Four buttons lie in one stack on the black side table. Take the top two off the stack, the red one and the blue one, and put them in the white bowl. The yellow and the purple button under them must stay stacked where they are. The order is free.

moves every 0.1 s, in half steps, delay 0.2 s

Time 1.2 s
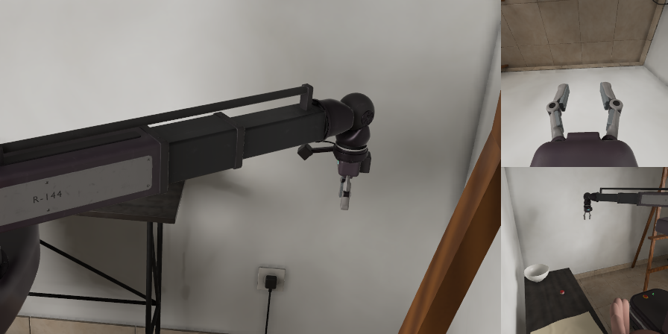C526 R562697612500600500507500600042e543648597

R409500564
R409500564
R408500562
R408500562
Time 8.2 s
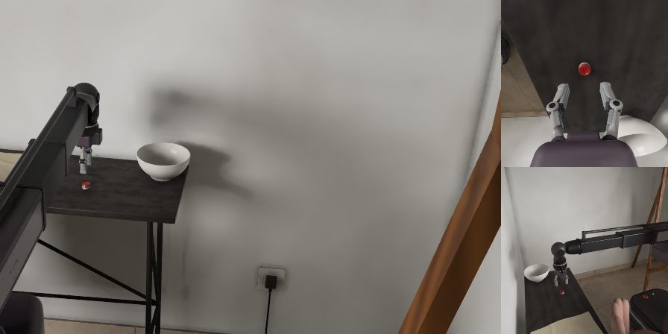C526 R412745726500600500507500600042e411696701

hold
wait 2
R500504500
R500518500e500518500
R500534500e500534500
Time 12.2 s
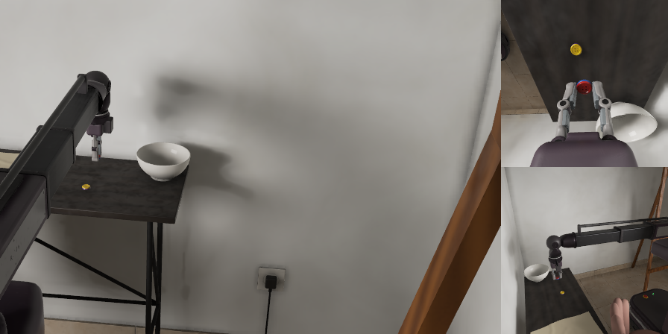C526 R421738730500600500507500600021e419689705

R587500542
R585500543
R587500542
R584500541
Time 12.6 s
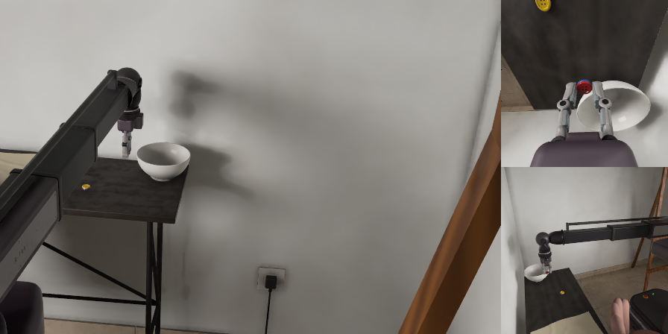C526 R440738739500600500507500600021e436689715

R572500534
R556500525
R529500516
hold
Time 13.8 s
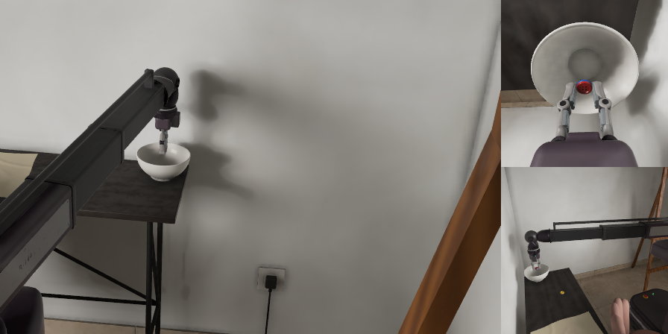C526 R461742750500600500507500600021e455692726

R500556500e500544500
R500554500e500544500
R500546500e500544500
R500528500e500528500
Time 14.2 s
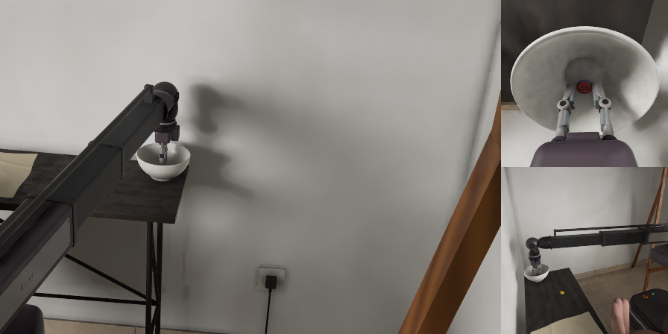C526 R461752750500600500507500600021e455702726

hold
hold
hold
hold
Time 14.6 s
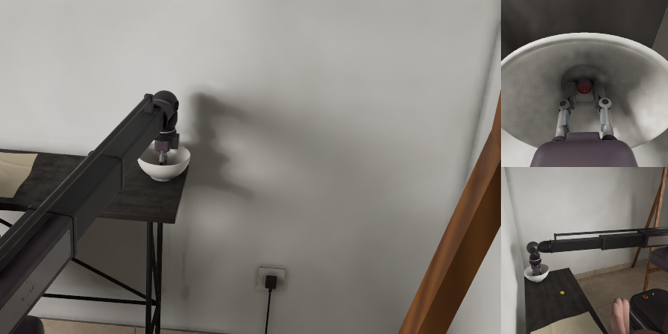C526 R461757750500600500507500600021e455708726

R502500500500500500519
hold
hold
hold
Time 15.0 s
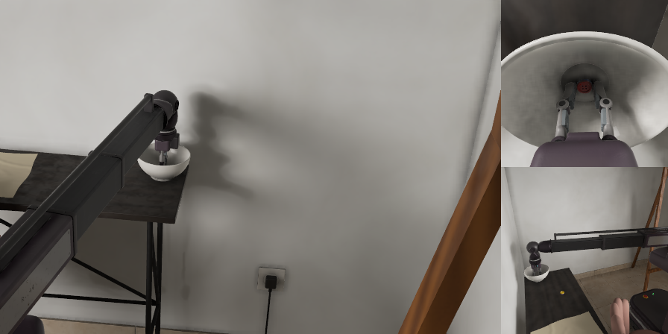C526 R462757750500600500507500600026e455708726

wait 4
R500498500
R500488500e500490500
R500474500e500474500
R500458500e500462500
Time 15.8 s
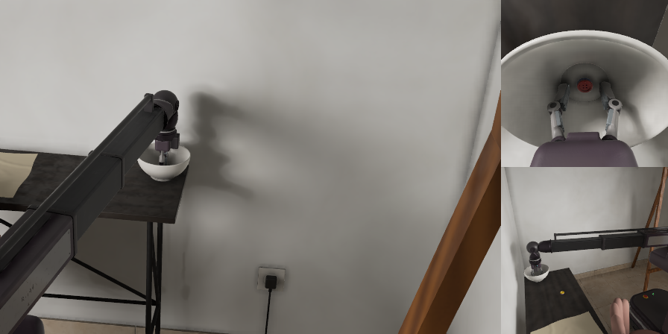C526 R462757750500600500507500600040e455708726

R500446500e500456500
R500440500e500456498
R500442500e500456498
R500444500e500456498
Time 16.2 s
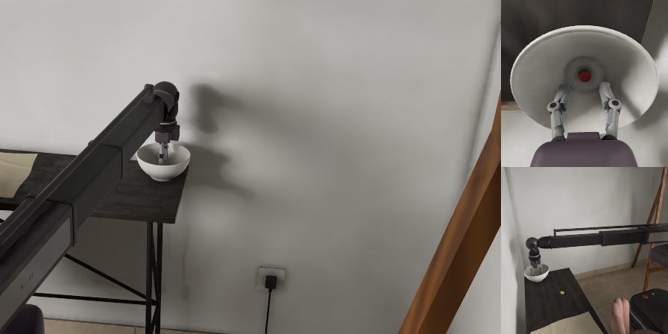C526 R462749750500600500507500600040e455700726

R500442500e500456498
R500442500e500456498
R500446500e500456498
R500454500e500456498
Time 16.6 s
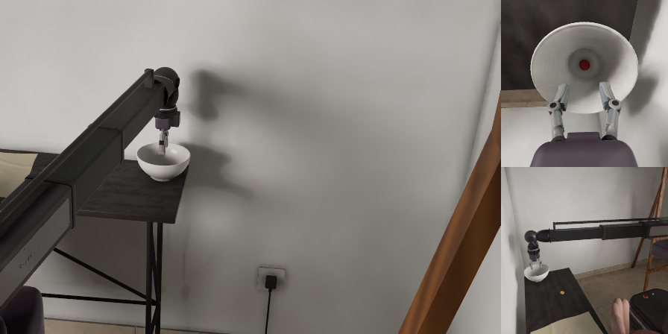C526 R461739750500600500507500600040e455690726

R500470500e500470498
hold
hold
hold
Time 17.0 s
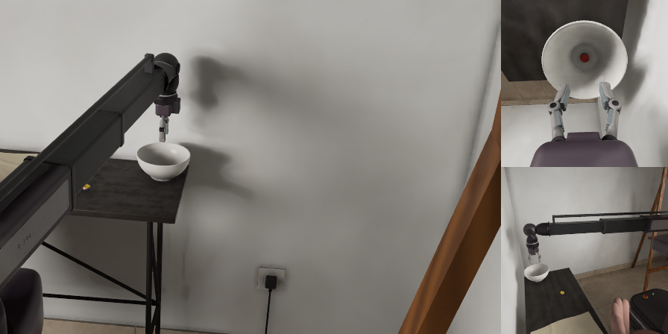C526 R461730750500600500507500600040e455681726

R501500498
hold
hold
hold
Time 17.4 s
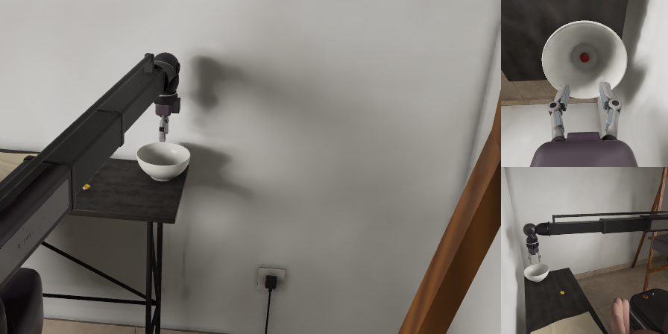C526 R461730750500600500507500600040e455682726

hold
hold
hold
hold
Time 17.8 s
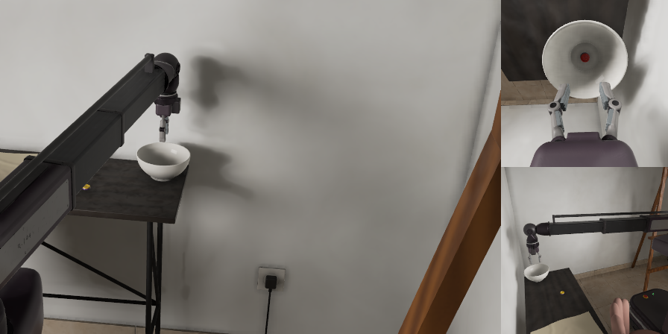C526 R462730750500600500507500600040e455682726

hold
hold
hold
hold
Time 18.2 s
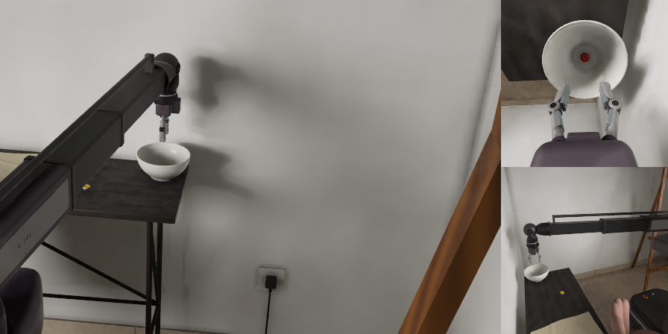C526 R462730750500600500507500600040e455682726

done
